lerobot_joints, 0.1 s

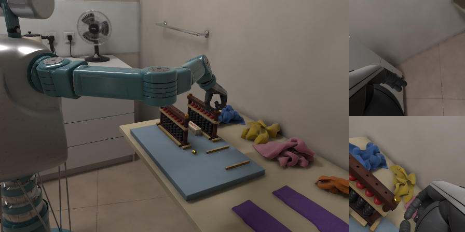R joints 109 74 -100 92 65 -62 49, 566 -494 969, 0 0 -100, 91 -41 0, 0, tips 17 37 106, 19 57 108, 6 43 74. L joints -24 45 20 144 39 -80 26, 317 345 825, -14 -1 -99, -99 0 14, 96, tips 15 12 123, 21 -106 124, 4 -106 125. Torso joints 259. Base. Camera -330 -959 1385, 74 54 -40, 61 -79 4
{"right_j1.pos": 108.7, "right_j2.pos": 73.8, "right_j3.pos": -100.1, "right_j4.pos": 91.7, "right_j5.pos": 65.4, "right_j6.pos": -62.0, "right_j7.pos": 48.9, "right_grip.pos": 0, "right_thumb_x.pos": 17.5, "right_thumb_y.pos": 36.9, "right_thumb_z.pos": 105.9, "right_index_x.pos": 18.7, "right_index_y.pos": 56.7, "right_index_z.pos": 108.0, "right_middle_x.pos": 5.8, "right_middle_y.pos": 43.2, "right_middle_z.pos": 73.8, "left_j1.pos": -24.5, "left_j2.pos": 45.2, "left_j3.pos": 20.3, "left_j4.pos": 143.6, "left_j5.pos": 38.5, "left_j6.pos": -79.9, "left_j7.pos": 25.8, "left_grip.pos": 100, "left_thumb_x.pos": 15.1, "left_thumb_y.pos": 12.0, "left_thumb_z.pos": 123.1, "left_index_x.pos": 21.2, "left_index_y.pos": -105.6, "left_index_z.pos": 124.2, "left_middle_x.pos": 4.1, "left_middle_y.pos": -106.2, "left_middle_z.pos": 125.3, "t1.pos": 259.1, "forward.pos": 0.0, "left.pos": 0.0, "turn_left.pos": 0.0}

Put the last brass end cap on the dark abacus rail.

{"right_j1.pos": 108.0, "right_j2.pos": 75.9, "right_j3.pos": -100.5, "right_j4.pos": 95.6, "right_j5.pos": 63.0, "right_j6.pos": -62.2, "right_j7.pos": 49.9, "right_grip.pos": 8, "right_thumb_x.pos": 17.5, "right_thumb_y.pos": 27.9, "right_thumb_z.pos": 107.9, "right_index_x.pos": 17.7, "right_index_y.pos": 65.7, "right_index_z.pos": 108.0, "right_middle_x.pos": 5.7, "right_middle_y.pos": 43.3, "right_middle_z.pos": 73.8, "left_j1.pos": -24.5, "left_j2.pos": 45.2, "left_j3.pos": 20.3, "left_j4.pos": 143.6, "left_j5.pos": 38.5, "left_j6.pos": -79.9, "left_j7.pos": 25.8, "left_grip.pos": 100, "left_thumb_x.pos": 15.1, "left_thumb_y.pos": 12.0, "left_thumb_z.pos": 123.1, "left_index_x.pos": 21.2, "left_index_y.pos": -105.6, "left_index_z.pos": 124.2, "left_middle_x.pos": 4.1, "left_middle_y.pos": -106.2, "left_middle_z.pos": 125.3, "t1.pos": 259.1, "forward.pos": 0.0, "left.pos": 0.0, "turn_left.pos": 0.0}
